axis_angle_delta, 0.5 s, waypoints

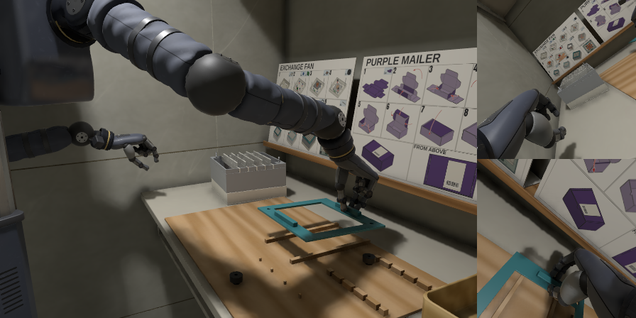R 408 -630 882, -10 6 -99, 84 -53 -12, 14, tips 15 31 124, 23 59 125, 6 61 125, -10 42 56, -21 41 51. L 370 -5 929, 47 -24 -85, -76 39 -53, 12, tips 15 -28 124, 15 -66 125, 6 -44 74, -10 -40 66, -21 -40 59. Base. Camera -427 -875 1189, 81 54 -22, 55 -83 -3

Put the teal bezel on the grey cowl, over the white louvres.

right position: 1.9 2.6 8.6; rotation: 0.33 0.50 -0.80 0.6; gripper: 0.0; thumb: 0.1 1.2 -0.4; index: -0.1 -0.4 -0.1; middle: 0.0 -0.7 -0.2; ring: 0.0 0.0 0.0; little: 0.0 0.0 0.0
left position: 0.0 0.0 0.0; gripper: 1.2; thumb: 0.0 -0.1 0.0; index: 0.0 0.0 0.0; middle: 0.0 0.0 0.0; ring: 0.0 0.0 0.0; little: 0.0 0.0 0.0
base: 0.0 0.0 0.0
